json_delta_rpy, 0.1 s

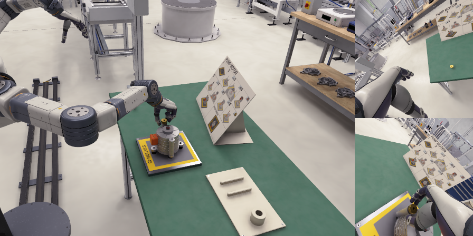R 578 -458 995, -1 0 -100, 100 -2 -1, 33, tips 15 23 124, 23 70 125, 7 71 125, -10 40 66, -22 39 59. L 495 85 1226, 0 0 -100, -100 0 0, 96, tips 15 12 123, 21 -106 124, 4 -106 125, -13 -107 122, -28 -104 102. Camera -127 -1220 1714, 60 58 -56, 71 -70 4

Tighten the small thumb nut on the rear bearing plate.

{"right": {"position": {"x": 0.0, "y": 0.0, "z": -0.3}, "rotation": {"roll": 0.0, "pitch": 0.0, "yaw": 8.4}}}
